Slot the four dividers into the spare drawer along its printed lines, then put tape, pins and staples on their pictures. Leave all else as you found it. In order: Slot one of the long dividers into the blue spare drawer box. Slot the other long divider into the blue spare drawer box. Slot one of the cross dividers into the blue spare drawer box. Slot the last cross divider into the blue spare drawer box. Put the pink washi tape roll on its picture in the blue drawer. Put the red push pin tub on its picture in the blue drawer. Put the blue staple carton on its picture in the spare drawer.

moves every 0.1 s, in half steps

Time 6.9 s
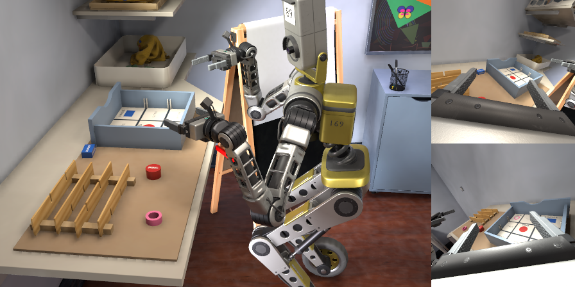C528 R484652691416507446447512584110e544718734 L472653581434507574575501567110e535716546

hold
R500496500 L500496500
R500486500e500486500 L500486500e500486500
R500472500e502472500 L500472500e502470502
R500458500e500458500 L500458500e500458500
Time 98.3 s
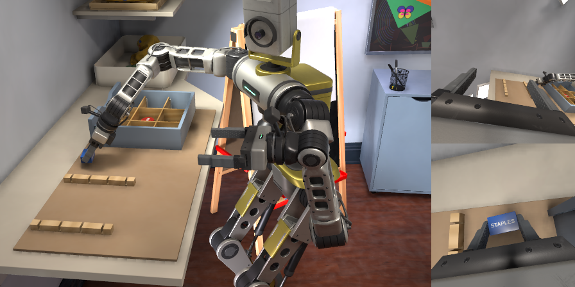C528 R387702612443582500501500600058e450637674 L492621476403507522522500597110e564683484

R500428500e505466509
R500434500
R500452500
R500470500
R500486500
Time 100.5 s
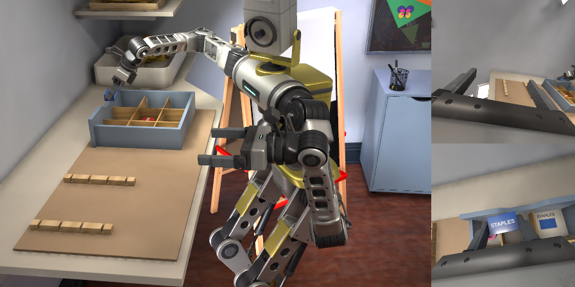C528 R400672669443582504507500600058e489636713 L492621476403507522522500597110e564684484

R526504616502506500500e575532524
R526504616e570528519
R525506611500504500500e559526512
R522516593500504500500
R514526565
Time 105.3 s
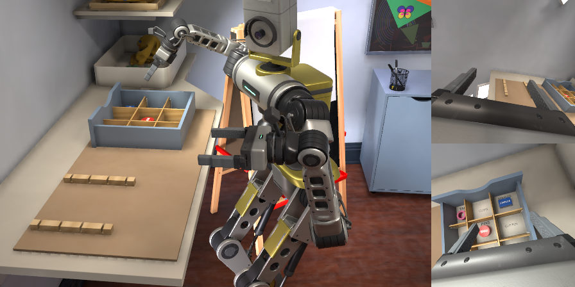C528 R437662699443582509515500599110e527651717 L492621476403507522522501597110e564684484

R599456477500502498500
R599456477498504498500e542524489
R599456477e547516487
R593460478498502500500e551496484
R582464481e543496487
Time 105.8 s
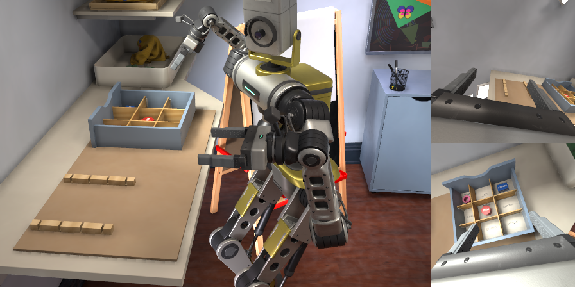C528 R464650693443582510517500598110e540654713 L492621476403507522522501597110e564683483

R563472486500502498500e523504494
R542482491
R521490495
R507496497498500500500
hold
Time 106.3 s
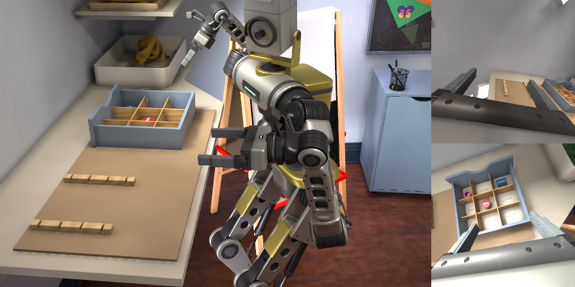C528 R472647691444582511518500598110e544654712 L492621476403507522522500597110e564684484

hold
hold
hold
hold
hold
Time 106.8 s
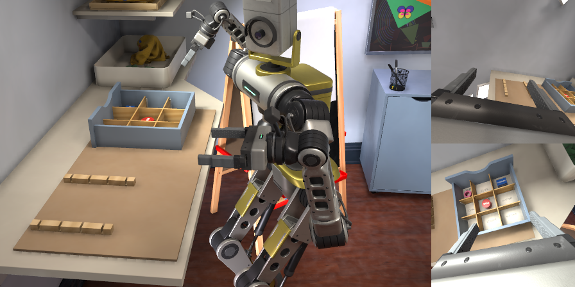C528 R471647691444582510518500598110e544654712 L492621476403507522522501597110e564684483

hold
hold
hold
hold
hold
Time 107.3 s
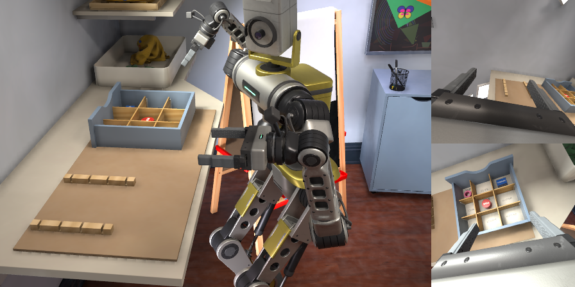C528 R471647691444582510518500598110e544654712 L492621476403507522522501597110e564684483

done
